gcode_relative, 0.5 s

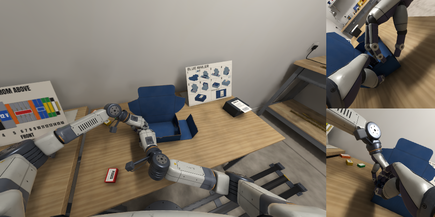R 438 125 83, 47 42 -78, 82 13 56, 26, tips 15 26 124, 21 67 125, 4 67 125, -12 68 122, -27 70 109. L 502 139 35, 1 -4 -100, -7 100 -4, 11, tips 16 -43 121, 21 -68 125, 4 -68 125, -13 -67 121, -27 -68 109. Base. Head 0 45. Camera 131 0 615, 71 0 -71, 0 -100 0

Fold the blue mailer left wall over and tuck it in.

T1 G91 G1 X3.3 Y-13.0 Z-17.2 A0.0 B0.0 C1.1 S25.6
T2 G91 G1 X0.0 Y0.0 Z0.0 A0.0 B0.0 C0.0 S0.0
T2 M100 (ring) 0.3 1.2 -0.4
